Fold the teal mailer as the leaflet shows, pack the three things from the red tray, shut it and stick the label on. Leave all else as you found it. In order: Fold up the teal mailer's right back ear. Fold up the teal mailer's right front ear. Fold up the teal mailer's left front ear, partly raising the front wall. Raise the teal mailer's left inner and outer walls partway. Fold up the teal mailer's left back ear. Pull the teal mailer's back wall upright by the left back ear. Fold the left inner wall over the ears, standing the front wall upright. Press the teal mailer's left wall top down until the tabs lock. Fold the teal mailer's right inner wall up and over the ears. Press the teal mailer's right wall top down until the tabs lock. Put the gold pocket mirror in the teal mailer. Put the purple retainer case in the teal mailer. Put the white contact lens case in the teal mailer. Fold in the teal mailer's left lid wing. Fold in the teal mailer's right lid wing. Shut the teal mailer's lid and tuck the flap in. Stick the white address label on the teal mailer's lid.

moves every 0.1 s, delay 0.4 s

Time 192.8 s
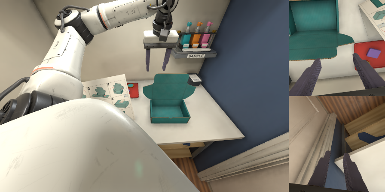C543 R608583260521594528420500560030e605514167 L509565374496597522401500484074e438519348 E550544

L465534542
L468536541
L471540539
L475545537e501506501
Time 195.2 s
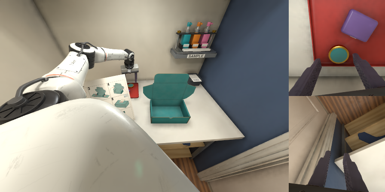C543 R608583260521594528420500560030e605513167 L468630430494597523403500477074e439541351 E550543

L500505501500500500496
hold
hold
L500500500500500500496
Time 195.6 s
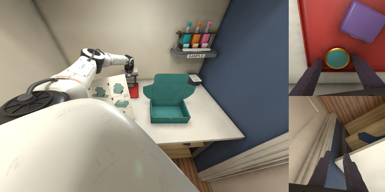C543 R608583260521594528420500560030e604513167 L467637432495597523403500477070e443545351 E550544

hold
L500500500500500500496
hold
L500499500500500500496
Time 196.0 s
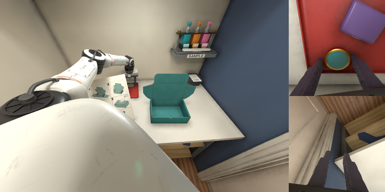C543 R608583260521594528420500560030e605513167 L467638432494597523403500477062e444545351 E550544

hold
L500499500
L500494500
L500487500500500500496
L500478500
L500472500
